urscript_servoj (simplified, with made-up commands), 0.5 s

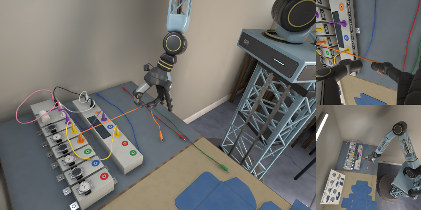R joints 23 50 27 130 25 -20 123, 637 61 127, 38 16 -91, -83 -36 -42, 19, tips 0 -26 158, 30 124 157, 0 17 159, -30 125 157. Torso joints 694. Base. Camera 756 661 612, -22 -76 -61, -97 21 9
servoj([0.3975, 0.8692, 0.4781, 2.2614, 0.4325, -0.3440, 2.1503])
rq_move(223)
set_thumb([0.000, -0.026, 0.158])
set_index([0.030, 0.124, 0.157])
set_middle([0.000, 0.017, 0.159])
set_ring([-0.030, 0.125, 0.157])
set_torso([0.694])
set_base([0.000, 0.000, 0.0000])

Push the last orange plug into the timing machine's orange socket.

servoj([0.3843, 0.8666, 0.4692, 2.2516, 0.4494, -0.3282, 2.1465])
rq_move(193)
set_thumb([0.000, -0.025, 0.158])
set_index([0.030, 0.125, 0.157])
set_middle([0.000, 0.035, 0.162])
set_ring([-0.030, 0.125, 0.156])
set_base([0.000, 0.000, 0.0001])
